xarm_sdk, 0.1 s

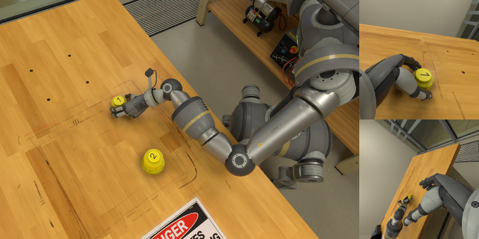R 576 -173 1106, 9 99 -6, 91 -11 -40, 81, tips 13 -10 103, 18 89 104, 3 90 105, -11 90 102, -24 88 86. L 784 238 857, 67 -32 -67, -43 -90 0, 63, tips 13 -1 105, 20 -76 105, 5 -77 105, -8 -34 55, -18 -33 50. Camera 613 693 1660, -5 -48 -88, -98 -15 14
right.set_servo_cartesian([576.2, -172.6, 1106.3, -97.9, -65.9, 1.8])
right.set_gripper_position(850)
right.move_thumb(12.5, -10.3, 103.3)
right.move_index(17.8, 89.0, 104.3)
right.move_middle(3.3, 89.6, 105.3)
right.move_ring(-10.6, 89.9, 102.2)
right.move_little(-23.7, 87.8, 85.8)
left.set_servo_cartesian([783.8, 238.4, 856.6, 179.9, -47.9, -25.7])
left.set_gripper_position(664)
left.move_thumb(13.1, -1.4, 104.5)
left.move_index(20.3, -76.4, 105.3)
left.move_middle(5.1, -77.5, 105.2)
left.move_ring(-7.9, -34.1, 55.0)
left.move_little(-17.8, -32.6, 50.0)

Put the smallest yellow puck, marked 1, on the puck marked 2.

right.set_servo_cartesian([576.1, -172.6, 1106.3, -97.9, -65.9, 1.8])
left.set_servo_cartesian([783.8, 238.5, 856.7, 179.9, -47.9, -25.7])
left.set_gripper_position(466)
left.move_thumb(12.1, -12.4, 104.5)
left.move_index(20.3, -65.4, 105.3)
left.move_middle(5.1, -66.5, 105.1)
left.move_ring(-7.9, -34.1, 55.2)
left.move_little(-17.4, -32.6, 49.4)
